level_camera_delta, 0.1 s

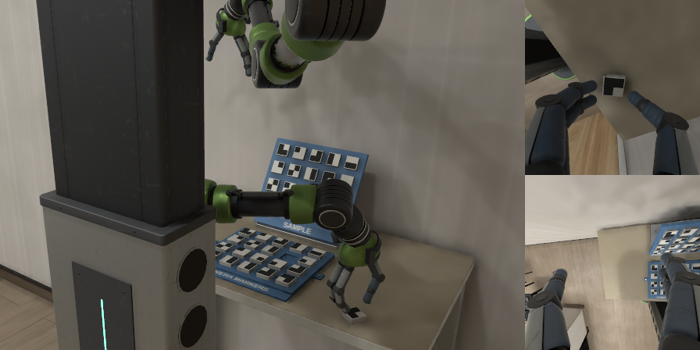R -89 176 1518, -3 96 27, 83 18 -53, 126, tips 0 -75 145, 12 74 146, -12 74 146. L 209 585 940, 0 100 0, 90 0 43, 43, tips 0 31 146, 12 -29 147, -12 -30 146. Base. Camera 632, 1 32 95, 100 -3 0

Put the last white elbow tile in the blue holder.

R500500500t500500500i500500500m500500500 L501501501500500500499t500500500i500500500m500500500 B500500500
